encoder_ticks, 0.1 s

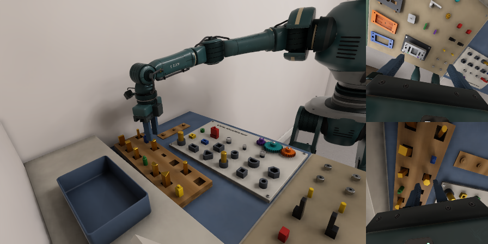R joints 80 56 -82 43 -94 86 -115, 526 -561 79, 0 -1 -100, -98 -22 0, 32. L joints 107 22 -90 74 -77 100 -126, 523 98 271, 0 0 -100, 0 -100 0, 110. Torso joints 413. Base. Camera 959 -111 420, -72 -53 -44, -56 83 -8
2963,2682,1113,2542,976,3026,736,32,3262,2293,1021,2892,1177,3183,611,110,413,0,0,2048

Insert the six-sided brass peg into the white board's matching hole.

2950,2678,1113,2535,978,3013,733,32,3262,2292,1021,2891,1177,3183,611,110,413,0,0,2048
